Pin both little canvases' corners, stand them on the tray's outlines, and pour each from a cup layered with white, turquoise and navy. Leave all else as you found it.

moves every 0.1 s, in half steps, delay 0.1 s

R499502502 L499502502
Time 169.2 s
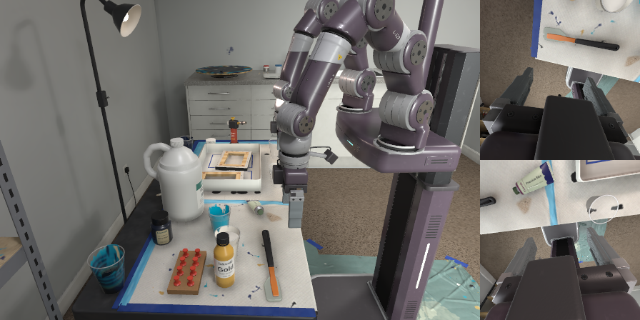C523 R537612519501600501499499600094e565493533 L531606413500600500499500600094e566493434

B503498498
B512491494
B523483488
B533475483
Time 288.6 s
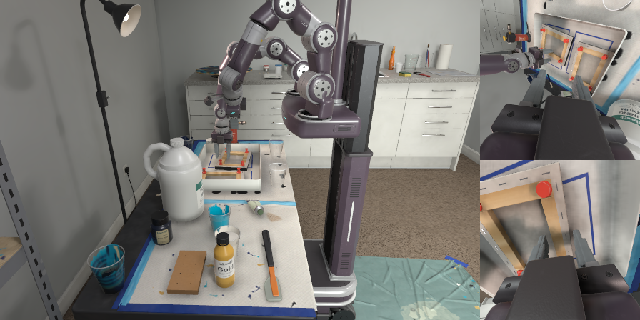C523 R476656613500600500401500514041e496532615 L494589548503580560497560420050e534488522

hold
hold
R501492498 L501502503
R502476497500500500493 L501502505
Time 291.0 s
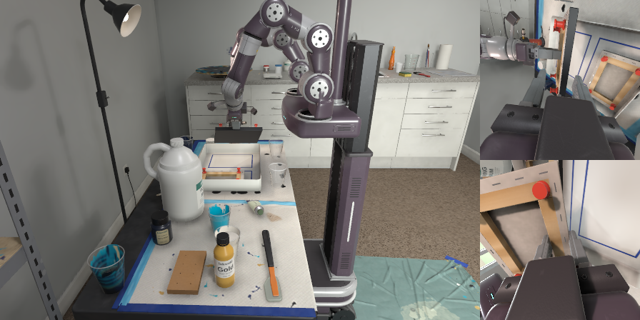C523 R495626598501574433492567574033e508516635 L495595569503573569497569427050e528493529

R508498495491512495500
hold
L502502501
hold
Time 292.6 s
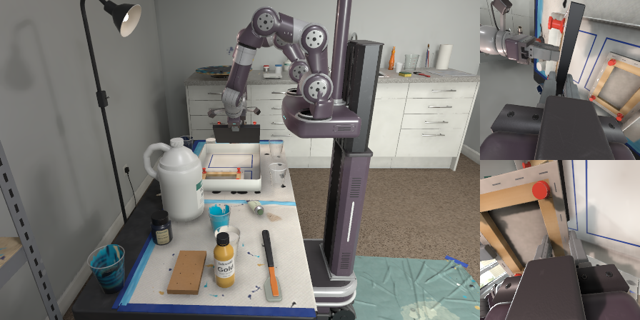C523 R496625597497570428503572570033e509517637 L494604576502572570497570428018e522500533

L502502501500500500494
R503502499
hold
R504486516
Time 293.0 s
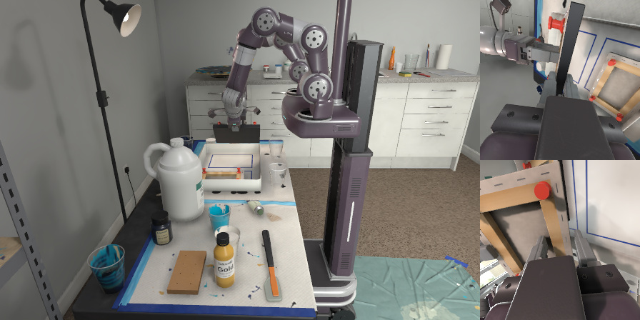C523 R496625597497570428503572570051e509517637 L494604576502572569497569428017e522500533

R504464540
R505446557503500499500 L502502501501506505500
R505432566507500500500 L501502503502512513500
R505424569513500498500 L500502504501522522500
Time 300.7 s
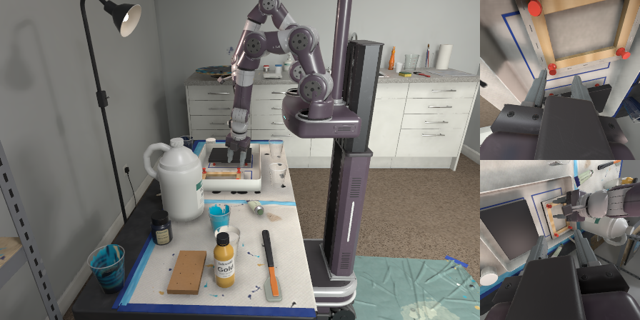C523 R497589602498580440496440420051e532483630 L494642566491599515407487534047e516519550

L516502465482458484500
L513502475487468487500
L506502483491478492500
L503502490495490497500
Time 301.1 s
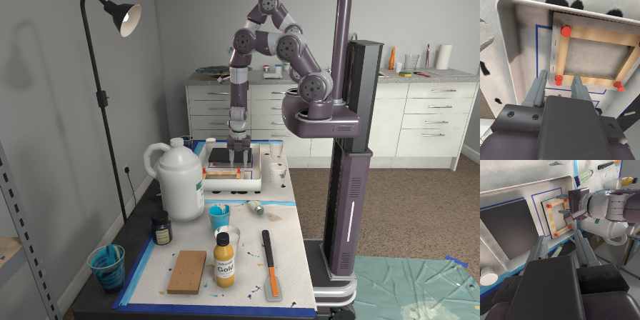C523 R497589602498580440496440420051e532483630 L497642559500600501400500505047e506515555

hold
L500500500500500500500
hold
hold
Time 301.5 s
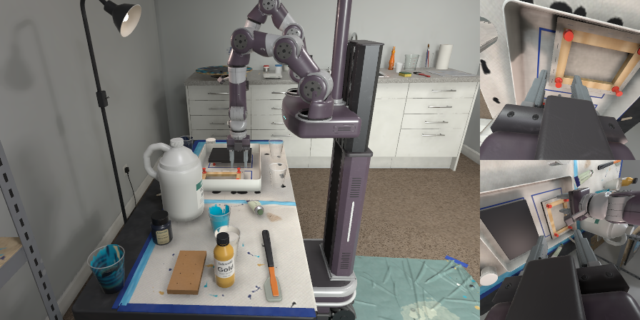C523 R497589602498580440496440420051e532483630 L497642559500600500400500504047e505515555

L501516491
L501534482
L501548482
L500554488
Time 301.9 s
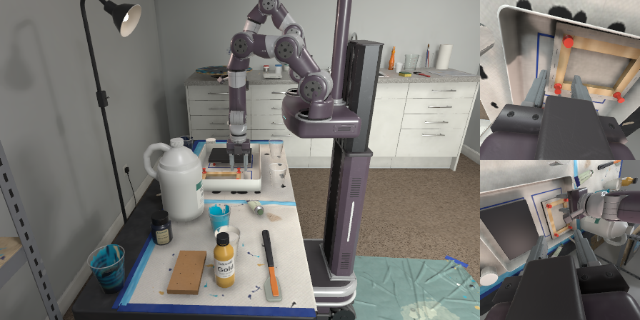C523 R497589602498580440496440420051e532483630 L497647557501600500400501504047e505519554

L500550496501498503500
L501540498501498503494
L500524500
L500512500500500500488
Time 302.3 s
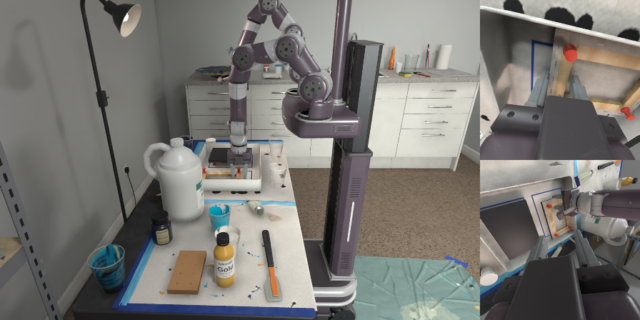C523 R497589602498580440496440420051e532483630 L498657555500600500400500503041e506529552

hold
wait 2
L502500501500500500493
R500502496499500502500 L502486504500500500504
R502504489 L506466506502500501500
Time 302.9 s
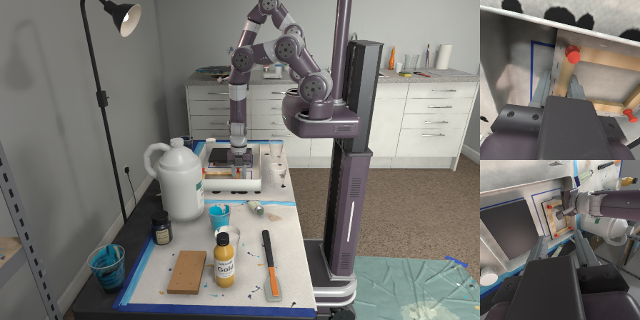C523 R497589602498580440496440420051e532483630 L498657556500600500400500503033e506530552

R501506482497500501500 L513438510509502501500
R499508474496500500500 L521418512519502500500
R500512465496500500500e480506490 L528422512532500498500
R500514461493500500500e478508489 L534438509539500498500
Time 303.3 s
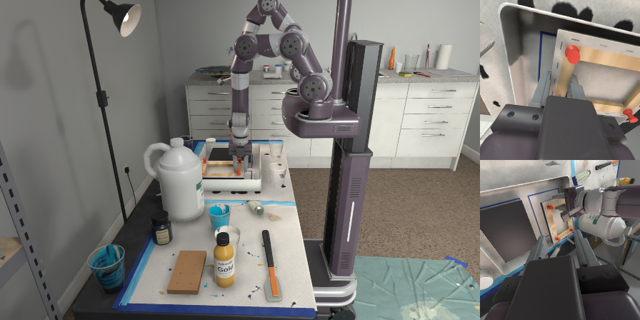C523 R496590598498579438497438421051e531484629 L500644558500600507400499504033e509518550

R501514459493500500500e481512489 L534446506543500498500
R500514461493500500500e485512486 L534448506543502498500
R499514460493500500500e483514485 L534446506543502498500e504476439
R499514460493502503500e484514484 L532446505543500498500
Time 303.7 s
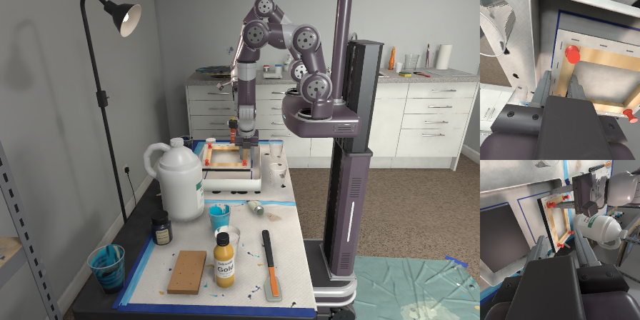C523 R496592589498576435497434425051e526486626 L507631560501593538400499504033e515509536

R500512465495502501500e486510485 L533448504543500498500
R500510472495500501500e488510488 L533450504542500497500
R501508479e492508493 L526460504532500498500
R500506488497500501500e496504495 L516474505520502498500
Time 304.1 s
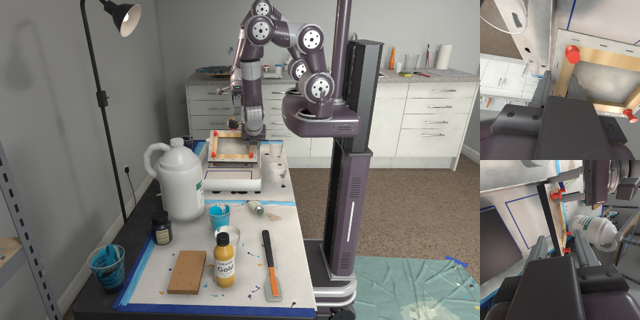C523 R496595581497572431497431428051e522489622 L514618561502574567400500504033e516506521

Re498502499 L508488502510502499500
L502498501504500500500
hold
R503500499
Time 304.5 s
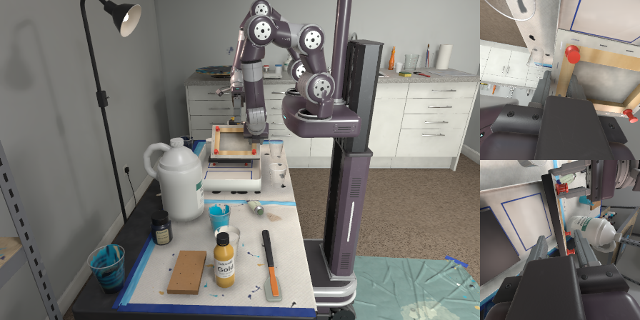C523 R496596580497572430497430428051e522490621 L516615562503569572400500504033e516506520

R503502499 L501502498
R499510495
R497518486
R496528479
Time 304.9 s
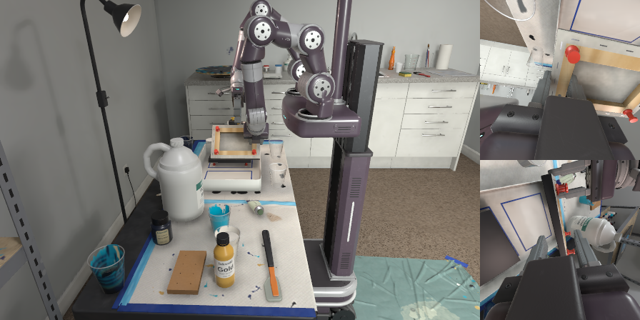C523 R496596579497572430497430428051e521490621 L516615562503569572400500504033e516506520

R494534475500502500500
R495530478
R496522484500502500481
R498512492
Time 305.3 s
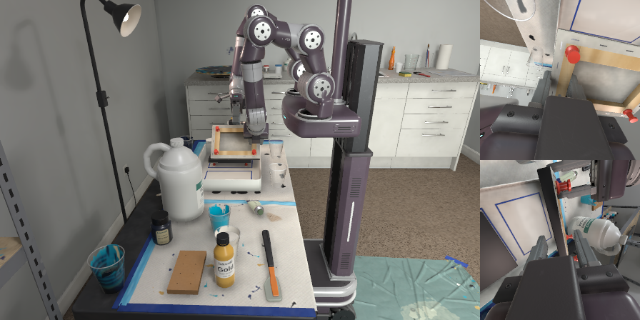C523 R494602574497572430496430428051e517495617 L516615562503569572400500504033e516506520

R500506496500500500477
hold
hold
hold
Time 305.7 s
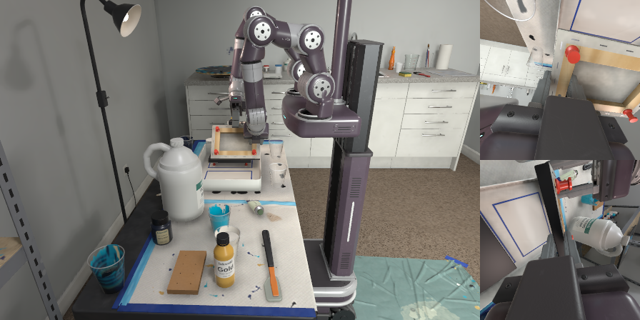C523 R494604573497572431496430428017e515496616 L516615561503569572400500504033e516506519

R502502501500500500494 L502502501499500502517
hold
hold
hold
L499498497
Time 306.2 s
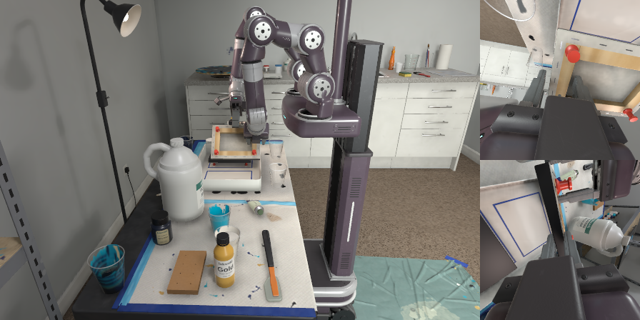C523 R494604573497572431496431428017e515496616 L516615562503570572400500504050e516506520

L499480478
R501500498499500502500 L500462458500502500500
R501502498499494506500 L503454448500510507500
R500502500501486514500 L502454450498518515500
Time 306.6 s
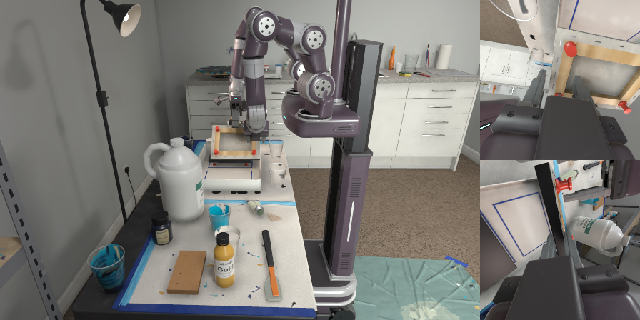C523 R494604573497572431497430428017e515497616 L515609555503570572400498505050e521499514

R500502500501474526500 L501466468498524520500
R500502500501462538500 L502482485498528522500
R498504499502452548500 L502490489497530524500
R498504499502444555500 L502490489497528524500
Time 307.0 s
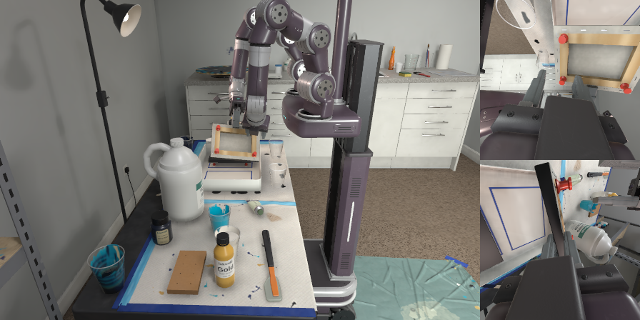C523 R493604573497572430530434431017e516497616 L515602549505571570404483524050e527493513

R497504498503442558500 L501490491497528524500
R498504499501442557500 L501490491497528524500
R498504499501442557500 L502490492497528524500
R498504499503444558500 L501490491497528524500
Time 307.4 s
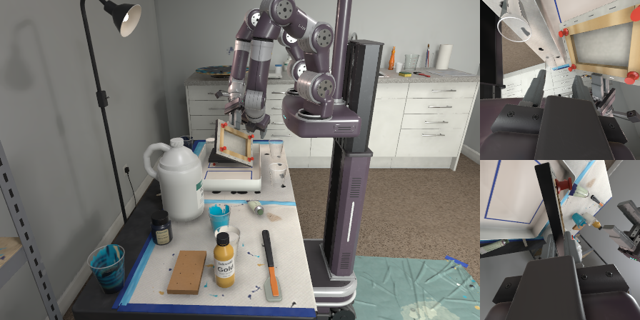C523 R493605572497571430576456452017e517499616 L515600547506573568415468542050e530491514

R498504499503442558500 L501490491498528522500
R497506498503442558500 L501490491498526522500
R495508497503444558500 L501492491497526524500
R493508496503444558500 L502492492497528524500
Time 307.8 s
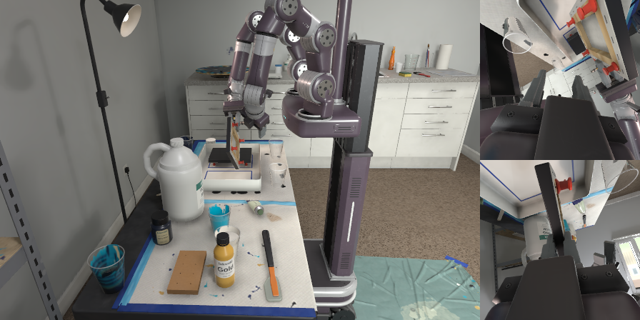C523 R492606571497571430600502497017e518501616 L515597545506576565435453560050e535488516

R493510496503442558500 L502490492497528524500
R491510495503442558500 L501490491498528522500e511486502
R491510495501444557500 L501490491498528522500e509486501
R491512495501444557500 L499490490497526524500e511486502
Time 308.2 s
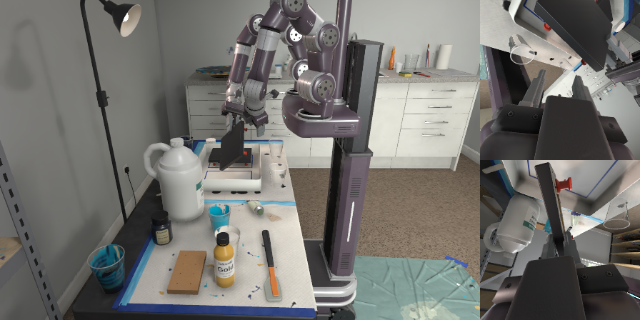C523 R490608570497571429585539535017e518503616 L515595543506578563456446571050e537487517

R491510495503442558500 L501490491497526524500e512486503
R491512495503444558500 L501490491497528524500
R490530494502448555500 L501492491498528522500
R489548496501452549500 L500492493498526522500
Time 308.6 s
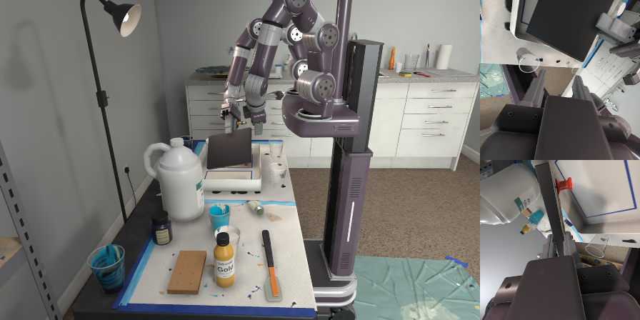C523 R488610569497570429539567564017e518508615 L515592541504580560483441579050e540484517

R490562497501468533500 L499494495499518518500
R494568499502486515500 L500496496498512511500
R497556498501496505500 L501500498500506504500
R498536499
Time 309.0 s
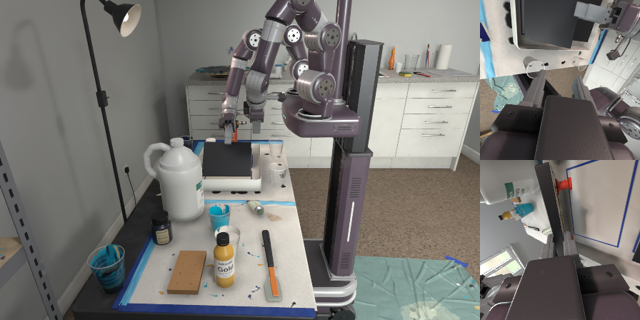C523 R486623568498570428503572570017e514519614 L515590539502581559503441581050e543483518

R500518500
hold
hold
R502500501
